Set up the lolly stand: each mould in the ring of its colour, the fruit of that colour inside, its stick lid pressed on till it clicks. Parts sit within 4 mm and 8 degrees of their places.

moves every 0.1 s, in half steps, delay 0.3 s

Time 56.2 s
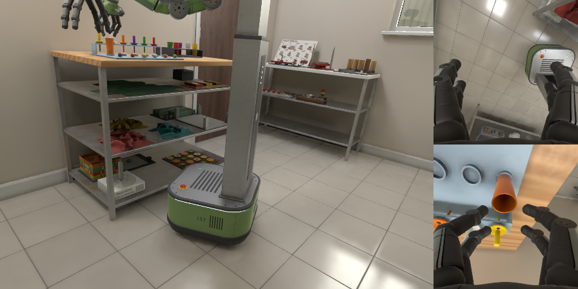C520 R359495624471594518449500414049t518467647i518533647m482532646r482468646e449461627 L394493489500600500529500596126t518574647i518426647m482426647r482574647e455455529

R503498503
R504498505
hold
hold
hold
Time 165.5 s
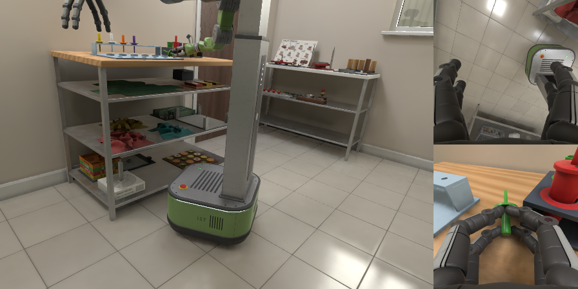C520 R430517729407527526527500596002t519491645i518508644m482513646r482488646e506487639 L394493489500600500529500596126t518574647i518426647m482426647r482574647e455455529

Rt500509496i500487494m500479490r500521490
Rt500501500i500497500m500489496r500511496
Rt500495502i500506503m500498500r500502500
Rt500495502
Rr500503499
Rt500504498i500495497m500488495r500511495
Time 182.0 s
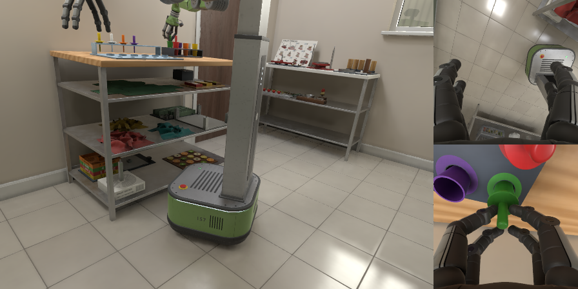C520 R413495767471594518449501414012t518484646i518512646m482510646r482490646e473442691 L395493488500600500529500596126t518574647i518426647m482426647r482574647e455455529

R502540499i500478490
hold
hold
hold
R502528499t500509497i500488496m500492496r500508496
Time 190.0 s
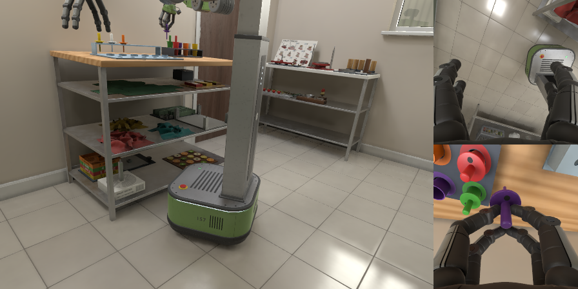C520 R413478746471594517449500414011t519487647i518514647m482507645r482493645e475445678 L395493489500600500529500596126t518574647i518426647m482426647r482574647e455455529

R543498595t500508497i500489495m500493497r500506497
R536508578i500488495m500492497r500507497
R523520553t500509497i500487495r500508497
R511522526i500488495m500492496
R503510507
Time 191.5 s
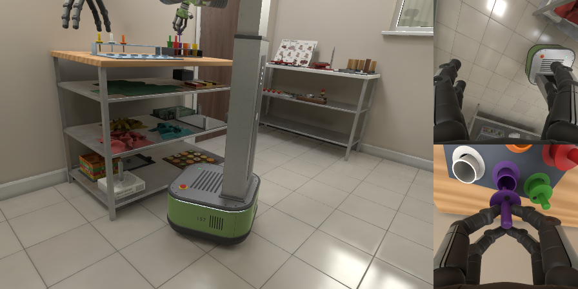C520 R428480781471594518449500414010t519487646i518514646m482507645r482493645e478435701 L395493489500600500529500596126t518574647i518426647m482426647r482574647e455455529

R502546495t500508497i500489496m500493497r500507497
R500558496t500509497i500488496m500492497r500507497
R501552497r500507497
R504540498m500493497
R504528498
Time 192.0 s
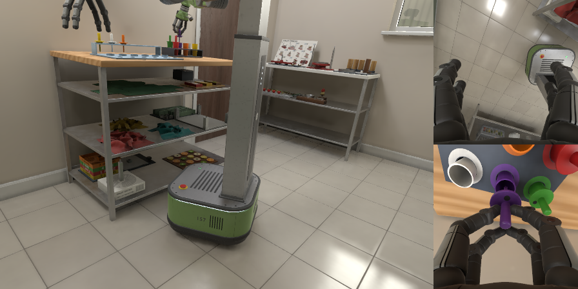C520 R428485781471594518449500414010t519487646i518513646m482506645r482494645e478438700 L395493489500600500529500596126t518574647i518426647m482426647r482574647e455455529

R504522498
R503524497
R503532497t500510495i500485494m500491495r500509495
R501540497t500511495i500483493m500488494r500512494
Rt500513494i500480491m500486492r500514492
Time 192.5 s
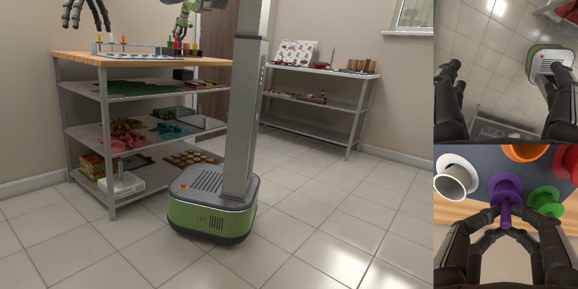C520 R428495781470594518449500414009t519488646i518513646m482506645r482494645e478442700 L395493489500600500529500596126t518574647i518426647m482426647r482574647e455455529

R502538499t500515493i500478490m500484491r500516491
Rt500517493i500476489m500482490r500519490
Rt500517492i500475488m500481489r500519489
hold
hold
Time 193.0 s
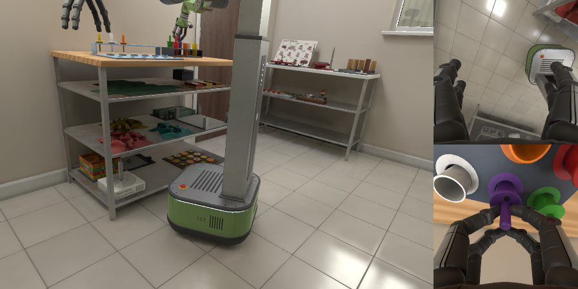C520 R428495781471594519449502414008t518488645i518512645m482505644r482494644e478442700 L395493488500600500529500596126t518574647i518426647m482426647r482574647e455455529

hold
hold
hold
hold
hold
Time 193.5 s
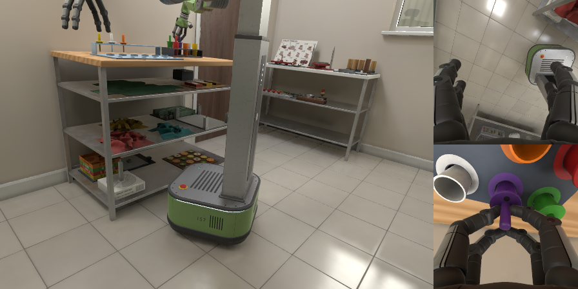C520 R428495781471594519449502414008t518488645i518512645m482505644r482495644e478442700 L395493488500600500529500596126t518574647i518426647m482426647r482574647e455455529

hold
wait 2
R503526497t501513495i500481493m500485493r500515493
R503516497t500504499i500493498m500495498r500505498
R502506499t500499500i500501500m500501500r500499500
R502496499t500499500m500501500r500499500
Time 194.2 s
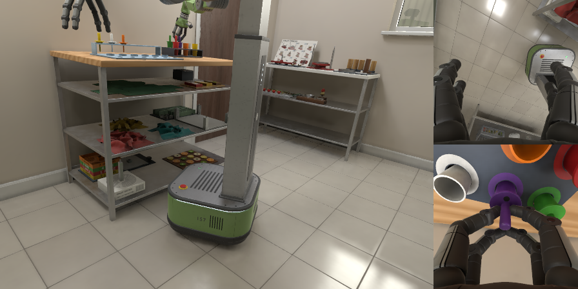C520 R428495781471594519449501414008t518488645i518512645m482505644r482494644e478442700 L395493488500600500529500596126t518574647i518426647m482426647r482574647e455455529

R504492498t500498500i500502500m500502500r500498500
R504488498t500498500i500502500m500502500r500498500
R503470497t500496500i500503500m500503500r500497500
R502450495
R499438494t500498500m500507500r500494500
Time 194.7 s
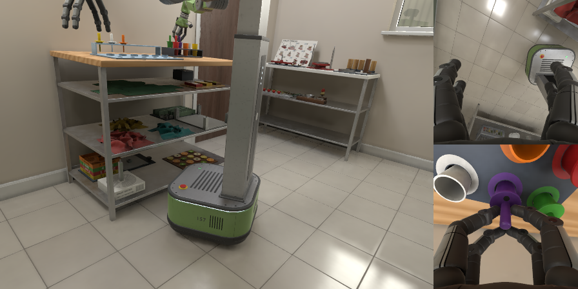C520 R428495781471594517449500414013t518485646i518515645m482507645r482492645e478442700 L394493489500600500529500596126t518574647i518426647m482426647r482574647e455455529

R494440487m500508501r500493501
R481450465t501499501i500502501m500508502r500493502
R466466441m500506502r500494502
R455486419
R447498407t500499500
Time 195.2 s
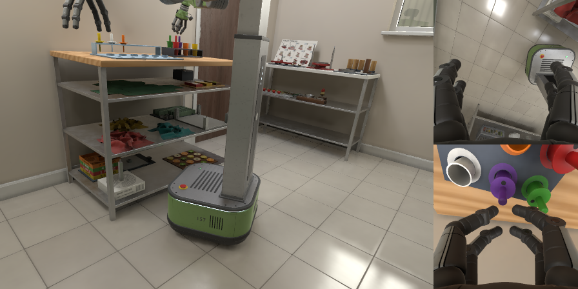C520 R427481779471594518449500414019t518482646i518517645m482515645r482486645e478438700 L395492489500600500529500596126t518574647i518426647m482426647r482574647e455455529

R446504404
R446506404
R446508405
R446506405
R446506405
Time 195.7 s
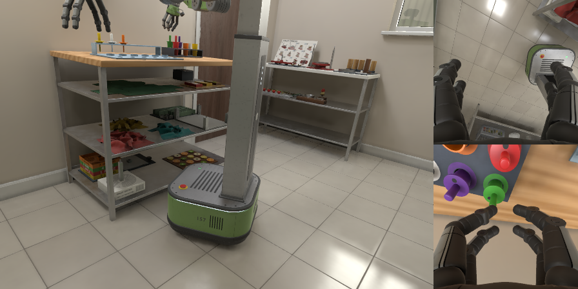C520 R414479756471594518449501414022t518481647i518519646m482519647r482481647e474444687 L394493489500600500529500596126t518574647i518426647m482426647r482574647e455455529

R446506405
R446506405
R446506405
R445504406
R445506406
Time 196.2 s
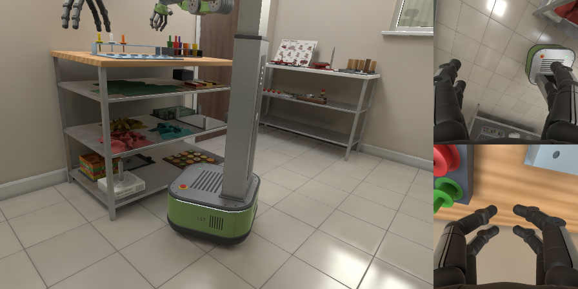C520 R399481731471594518449501414022t518480647i518519646m482519647r482481647e471451672 L395493489500600500529500596126t518574647i518426647m482426647r482574647e455455529

R446506405
R447506407
R447506407
R446506405
R447504407
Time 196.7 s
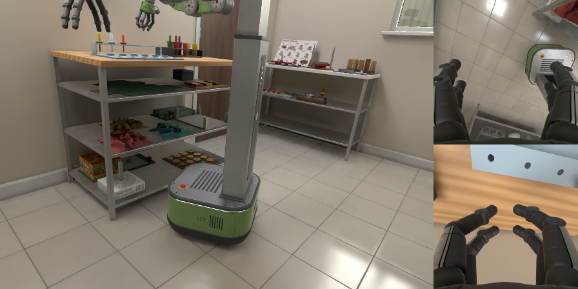C520 R384483705471594518449501414022t518480647i518519646m482519647r482481647e465454661 L394493489500600500529500596126t518574647i518426647m482426647r482574647e455455529

R447506407
R449506411
R454510418
R468520440
R482524464
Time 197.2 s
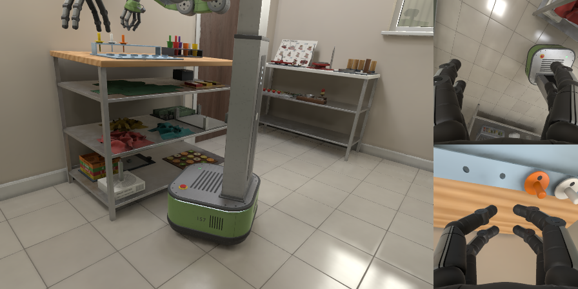C520 R369485680471594518449501414022t518480647i518519646m482519647r482481647e458454652 L394493489500600500529500596126t518574647i518426647m482426647r482574647e455455529

R494516487
hold
hold
hold
hold
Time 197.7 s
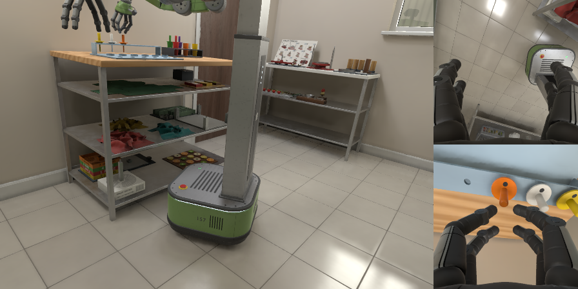C520 R362489668471594518449501414022t518480647i518519646m482519647r482481647e453454646 L394493489500600500529500596126t518574647i518426647m482426647r482574647e455455529

hold
hold
R503500503
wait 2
R503498503
hold
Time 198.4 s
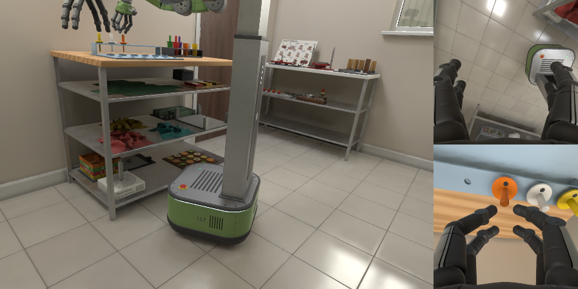C520 R362489669471594518449500414022t518480647i518519646m482519647r482481647e453455646 L394493489500600500529500596126t518574647i518426647m482426647r482574647e455455529

R503512501t500505500i500496500m500495500r500505500
R502534504
R503548503t500505500i500496500m500495500r500505500
R503548501t500505500i500496500m500495500r500505500
R503536501t500505500i500496500m500495500r500505500
R503516501t500501500i500499500m500498500r500502500
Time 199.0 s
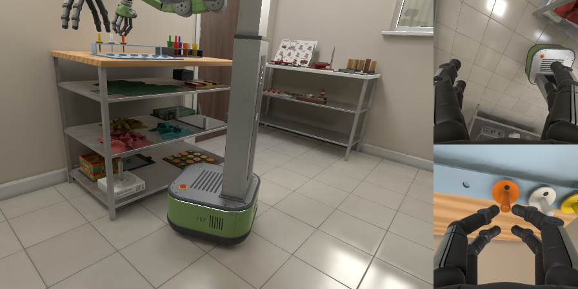C520 R362494669471594518449500414015t518485647i518516646m482515647r482485647e454456646 L394493489500600500529500596126t518574647i518426647m482426647r482574647e455455529

Rt500503498i500495498m500496498r500504498
Rt500506497i500490496m500492496r500508496
Rt500509496i500487494m500489494r500511494
R503500501m500491496r500509496
Ri500487495m500493497
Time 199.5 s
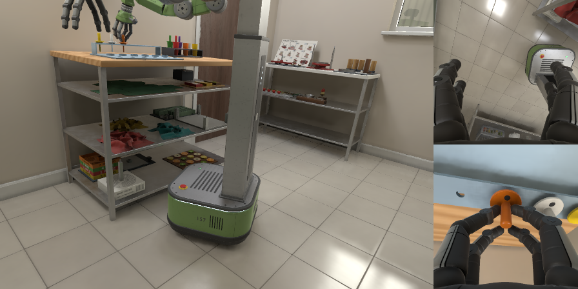C520 R362500669471594518449500414011t518487646i518514646m482510646r482490646e455459646 L395493489500600500529500596126t518574647i518426647m482426647r482574647e455455529

hold
Rt500509497
R503488501
R503470501
R501452502
R503444501
R507442506
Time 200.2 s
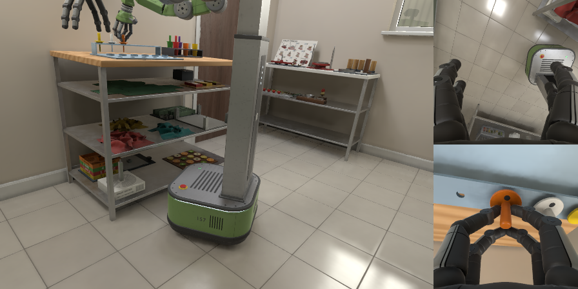C520 R362500669471594518449500414009t518488646i518513646m482506644r482494644e455459646 L394493489500600500529500596126t518574647i518426647m482426647r482574647e455455529

R512446512
R526454530
R545466555
R561476572
R568480582
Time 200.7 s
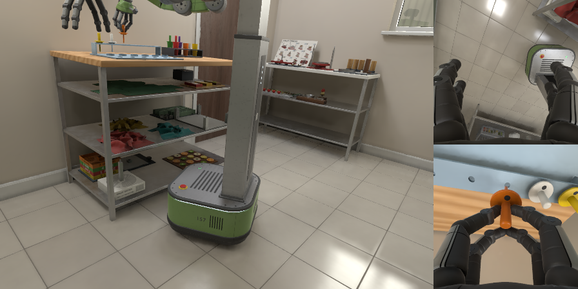C520 R364485671471594518449500414009t518488646i518513646m482506644r482494644e454453648 L394493488500600500529500596126t518574647i518426647m482426647r482574647e455455529

R571482585
R571482585
R571482585e534492529
R569482586
R571482585
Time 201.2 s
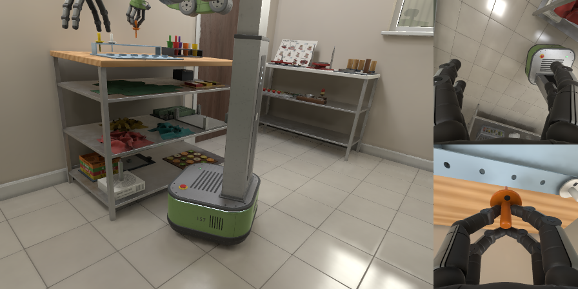C520 R378479689470594518449500414009t518488646i518513646m482506644r482494644e462454654 L395493489500600500529500596126t518574647i518426647m482426647r482574647e455455529

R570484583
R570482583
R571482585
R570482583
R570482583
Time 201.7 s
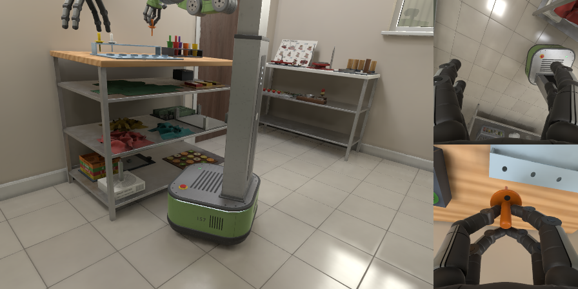C520 R397474711470594517449500414009t518488646i518513646m482506644r482494644e471453662 L394493489500600500529500596126t518574647i518426647m482426647r482574647e455455529

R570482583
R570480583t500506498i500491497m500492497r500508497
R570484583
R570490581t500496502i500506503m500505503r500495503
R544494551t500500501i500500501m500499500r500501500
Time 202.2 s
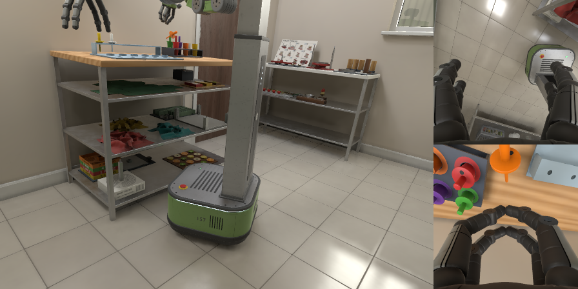C520 R417470736470594517449500414000t518493644i518506643m482506644r482494644e478448675 L395493489500600500529500596126t518574647i518426647m482426647r482574647e455455529

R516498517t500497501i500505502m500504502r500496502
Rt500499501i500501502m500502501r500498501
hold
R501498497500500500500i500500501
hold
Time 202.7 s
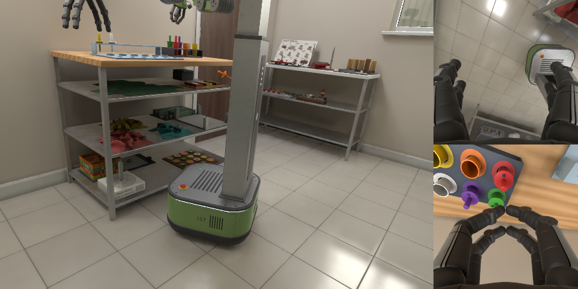C520 R428468750471594517449500414000t518492646i518508645m482507645r482492645e481445681 L395492489500600500529500596126t518574647i518426647m482426647r482574647e455455529

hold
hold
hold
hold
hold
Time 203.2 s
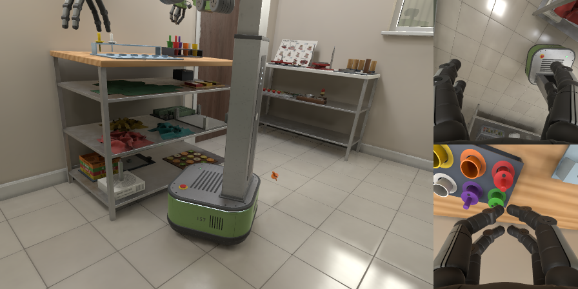C520 R428468750471594517449500414003t518491647i518509647m482509646r482490646e481445681 L395493489500600500529500596126t518574647i518426647m482426647r482574647e455455529

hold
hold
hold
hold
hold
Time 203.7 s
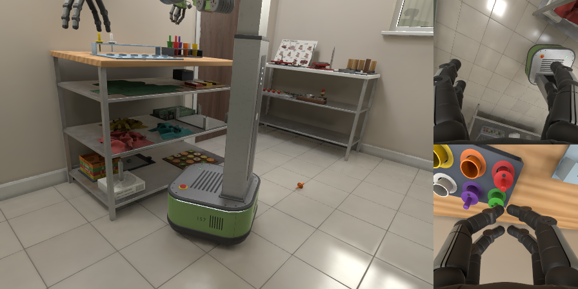C520 R428468750471594517449500414003t518491647i518509647m482509646r482490646e481445681 L395493489500600500529500596126t518574647i518426647m482426647r482574647e455455529

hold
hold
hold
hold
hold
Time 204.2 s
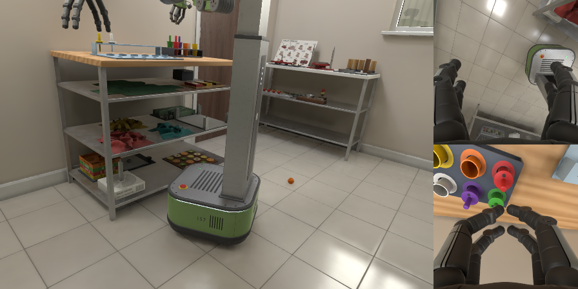C520 R428468750471594517449500414003t518491647i518509647m482509646r482490646e481445681 L395493489500600500529500596126t518574647i518426647m482426647r482574647e455455529

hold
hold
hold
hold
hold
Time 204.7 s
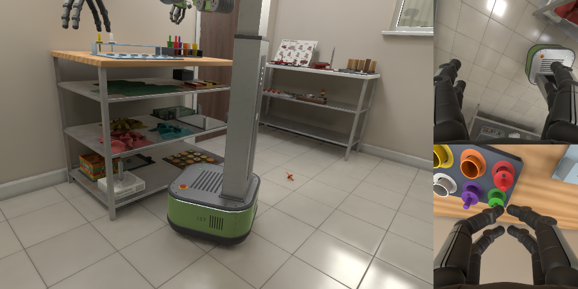C520 R428468750471594517449500414003t518491647i518509647m482509646r482490646e481445681 L395493489500600500529500596126t518574647i518426647m482426647r482574647e455455529

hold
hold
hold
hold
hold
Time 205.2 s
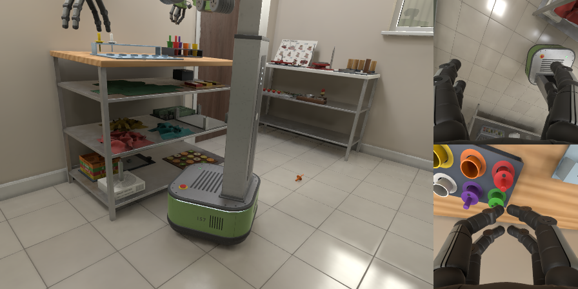C520 R428468750471594517449500414003t518491647i518509647m482509646r482490646e481445681 L395493489500600500529500596126t518574647i518426647m482426647r482574647e455455529

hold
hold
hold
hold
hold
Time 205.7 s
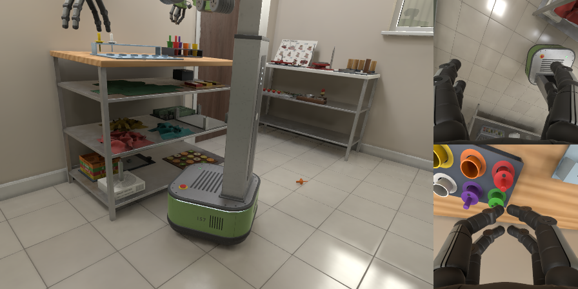C520 R428468750471594517449500414003t518491647i518509647m482509646r482490646e481445681 L395493489500600500529500596126t518574647i518426647m482426647r482574647e455455529

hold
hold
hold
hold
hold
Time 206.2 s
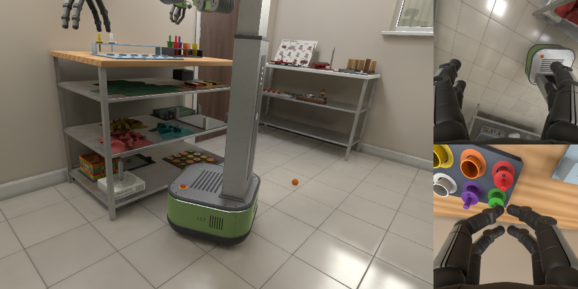C520 R428468750471594517449500414003t518491647i518509647m482509646r482490646e481445681 L395493489500600500529500596126t518574647i518426647m482426647r482574647e455455529

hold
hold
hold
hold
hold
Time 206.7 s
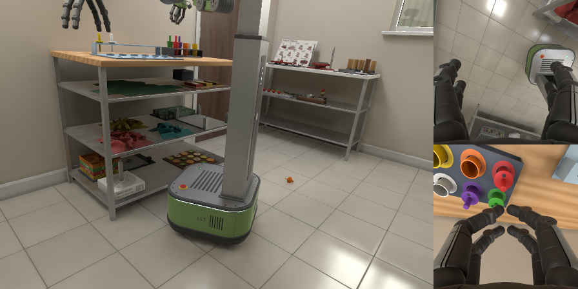C520 R428468750471594517449500414003t518491647i518509647m482509646r482490646e481445681 L395493489500600500529500596126t518574647i518426647m482426647r482574647e455455529

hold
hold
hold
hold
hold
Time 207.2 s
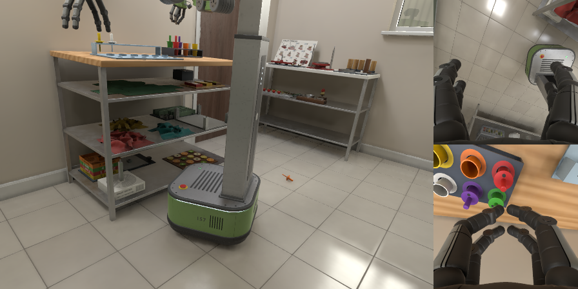C520 R428468750471594517449500414003t518491647i518509647m482509646r482490646e481445681 L395493489500600500529500596126t518574647i518426647m482426647r482574647e455455529

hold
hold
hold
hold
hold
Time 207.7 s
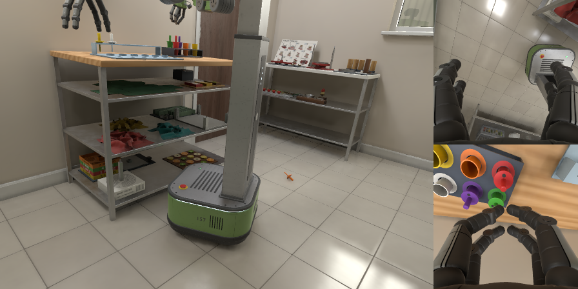C520 R428468750471594517449500414003t518491647i518509647m482509646r482490646e481445681 L395493489500600500529500596126t518574647i518426647m482426647r482574647e455455529

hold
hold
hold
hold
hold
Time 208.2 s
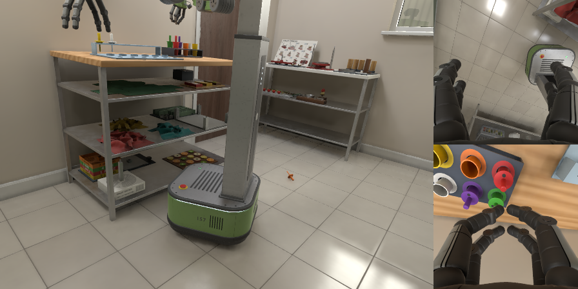C520 R428468750471594517449500414003t518491647i518509647m482509646r482490646e481445681 L395493489500600500529500596126t518574647i518426647m482426647r482574647e455455529

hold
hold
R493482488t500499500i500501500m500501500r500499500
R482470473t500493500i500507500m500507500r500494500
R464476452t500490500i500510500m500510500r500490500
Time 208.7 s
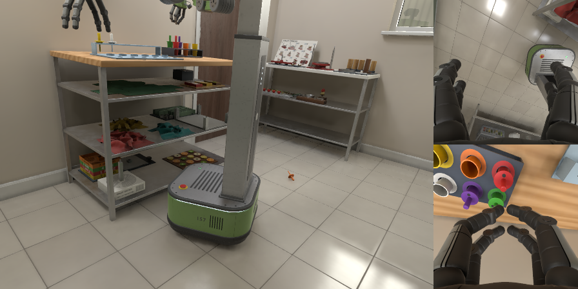C520 R428468750471594517449500414003t518491647i518509647m482509646r482490646e481445681 L395493489500600500529500596126t518574647i518426647m482426647r482574647e455455529

R450490434
R439506424
R435516419
R433522415
R433522415
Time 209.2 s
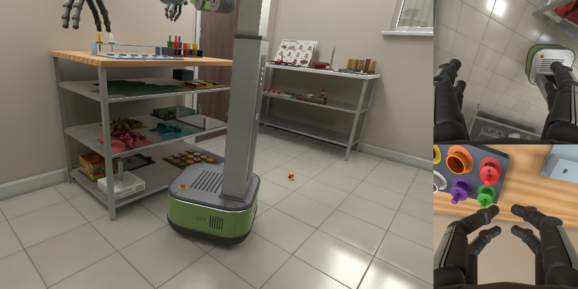C520 R421464741471594517449500414019t518482647i518517647m482517646r482483646e478444677 L395493489500600500529500596126t518574647i518426647m482426647r482574647e455455529

R433524415
R431522416
R431522416
R433520415
R433520415
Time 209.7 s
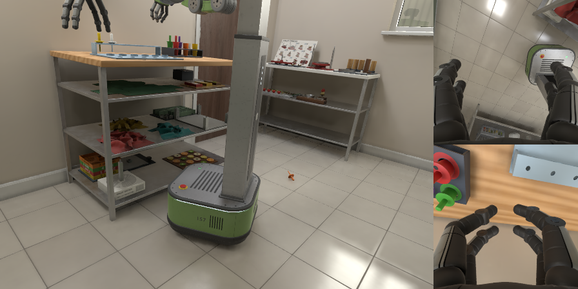C520 R400470716471594518449500414023t518481647i518519647m482519646r482480646e470451664 L394493489500600500529500596126t518574647i518426647m482426647r482574647e455455529

R433522415
R433522415
R434522417
R434522417
R434522417
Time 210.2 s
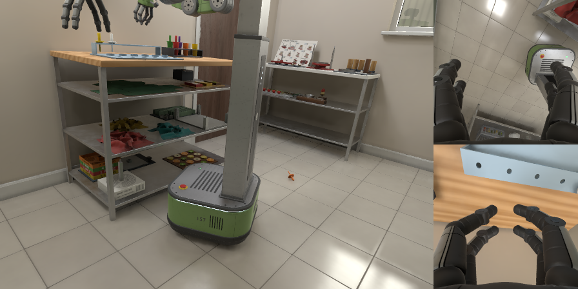C520 R383476696471594518449500414023t518481647i518519647m482519646r482480646e463454657 L394493489500600500529500596126t518574647i518426647m482426647r482574647e455455529

R434520417
R434520417
R436522421
R441522428
R458524448
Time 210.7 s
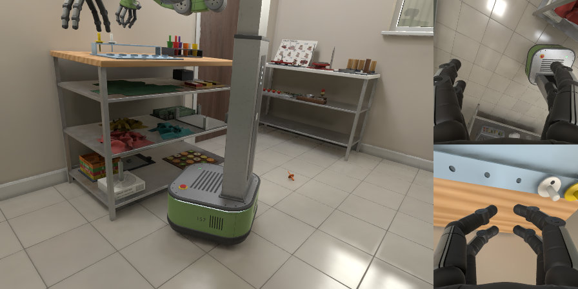C520 R363482671471594518449501414023t518481647i518519647m482519646r482480646e450453647 L394493489500600500529500596126t518574647i518426647m482426647r482574647e455455529

R476526469
R493516488
hold
R503498503
hold
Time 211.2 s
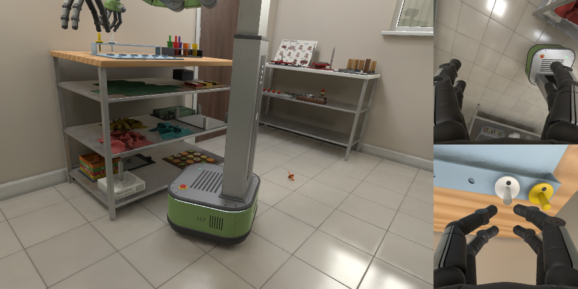C520 R351489656472594518449501414023t518481647i518519647m482519646r482480646e443451641 L394493488500600500529500596126t518574647i518426647m482426647r482574647e455455529

R503504501t500503500i500496500m500498500r500502500e496512500
R502524504t500506500i500494500m500495500r500504500e498520501
R502544506e504520500
R502548506t500506500i500494500m500495500r500504500
R503544503t500503500i500495500m500495500r500504500
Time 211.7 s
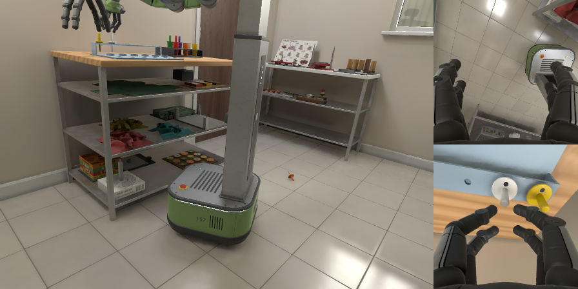C520 R351491655471594517449500414020t518482647i518518647m482519646r482481646e443454641 L394493488500600500529500596126t518574647i518426647m482426647r482574647e455456529

R503526503t500500499i500499499m500495500r500504500
Rt500499499r500505500
Rt500503499i500496499m500499500r500501500
Rt500507499i500491498m500495498r500505498
Rt500508498i500490497m500494497r500505497
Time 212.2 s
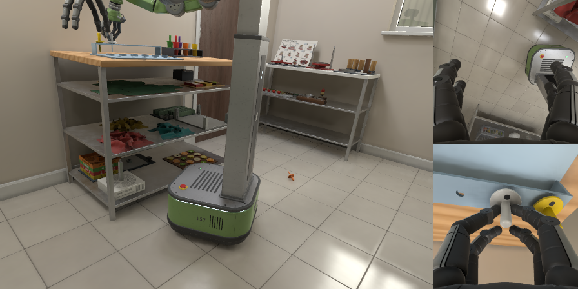C520 R350500656471594517449500414011t518486647i518514647m482512647r482486646e444457641 L395493489500600500529500596126t518574647i518426647m482426647r482574647e455455529

hold
hold
R503494501
R503486501r500501500
R503472501
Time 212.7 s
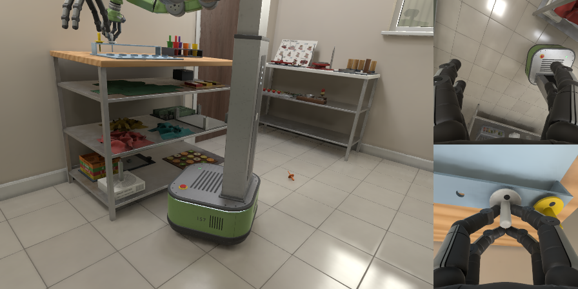C520 R350500656471594517449500414010t518487647i518513647m482506644r482492644e444457642 L394493489500600500529500596126t518574647i518426647m482426647r482574647e455455529

R504462500
R503456501
R503454501
R503460501
R503466501
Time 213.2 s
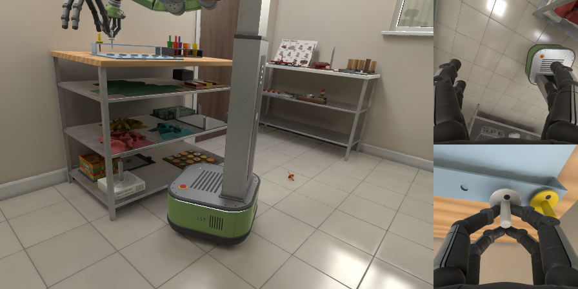C520 R351494656471594517449500414010t518487647i518513647m482506644r482492644e444455641 L394493489500600500529500596126t518574647i518426647m482426647r482574647e455455529

R503476501
R503482501
hold
hold
hold
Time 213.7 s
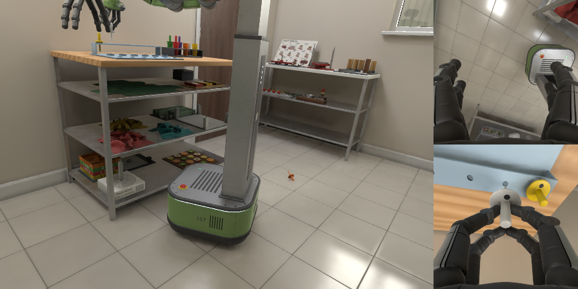C520 R350486656471594517449500414010t518487647i518513647m482506644r482492644e443451642 L394493489500600500529500596126t518574647i518426647m482426647r482574647e455455529

hold
R511484515500502500500
R522470532
R540470557501504502500
R555478579500508500500
R565484590500508500500
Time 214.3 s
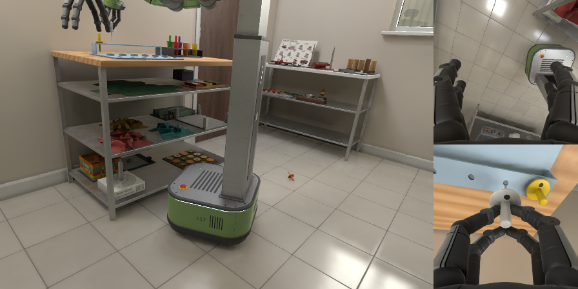C520 R351484657471594518449500414010t518487647i518513647m482506644r482492644e442450642 L394493489500600500529500596126t518574647i518426647m482426647r482574647e455455529

R564486594500508500500
R564490594499508498500
R564490594501508497500
R566490594502508499500
R566488594500508500500
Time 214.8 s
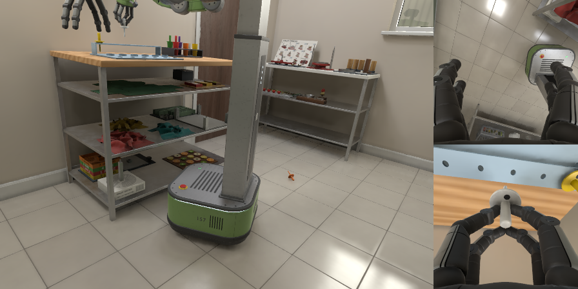C520 R365478677471594519444499417010t518487647i518513647m482506644r482492644e451453650 L395493489500600500529500596126t518574647i518426647m482426647r482574647e455455529

R564488594500508500500
R564488592502508499500
R565488592501508497500
R565488592499508498500e525486537 Le498502501
R563490591500508500500e525486537 Le498504501
